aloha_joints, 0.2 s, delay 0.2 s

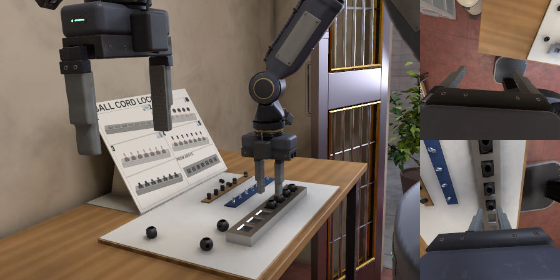R joints -31 43 -30 108 1 36 101, 439 -150 74, 0 0 -100, -100 7 0, 31. L joints -4 9 -14 92 -18 77 -6, 417 342 297, 0 0 -100, 0 -100 0, 110. Torso joints 507. Camera 151 675 369, 45 -87 -20, -89 -45 -5
[-0.078, 0.159, -0.244, 1.600, -0.316, 1.341, -0.096, 1.00, -0.542, 0.748, -0.526, 1.889, 0.010, 0.624, 1.769, 0.28, 0.507]

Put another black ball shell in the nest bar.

[-0.078, 0.159, -0.244, 1.600, -0.316, 1.341, -0.096, 1.00, -0.540, 0.890, -0.411, 1.584, -0.027, 0.806, 1.627, 0.28, 0.507]
